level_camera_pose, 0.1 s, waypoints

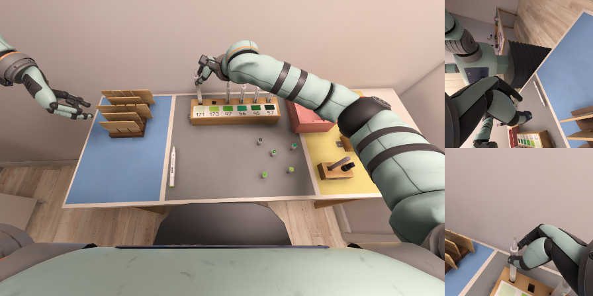R -78 390 432, -65 76 -3, -4 1 100, 3, tips 12 28 104, 13 51 106, 6 37 55. L -350 348 277, 50 83 25, -46 1 89, 15, tips 13 -20 104, 12 -59 105, 6 -36 62. Base. Head 0 57. Camera 552, 0 90 43, 100 0 0
R480597358435576497496501600003t500500500i500500500m500500500 L413587319550583525454501589015t500500500i500500500m500500500 B500500500 E500500

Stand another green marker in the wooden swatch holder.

R480599358435576497496501600000t500505499i501494498 L413587319549583525454501589014t500499500 B501500500
